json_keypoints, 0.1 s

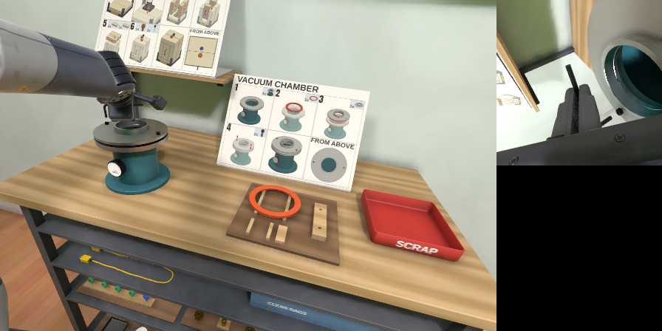R 597 46 201, 83 29 -47, -45 -14 -88, 4. Base. Camera -45 -267 405, 88 -2 -48, 2 -100 8
{"arm": {"points": [497.7, 10.8, 257.7, 602.8, 47.7, 211.5, 591.9, 44.4, 190.3]}, "base": [0.0, 0.0, 0.000]}

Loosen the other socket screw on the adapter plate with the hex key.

{"arm": {"points": [498.1, 11.1, 256.3, 602.3, 47.9, 208.3, 593.2, 45.1, 190.7]}, "base": [0.1, -0.1, 0.000]}
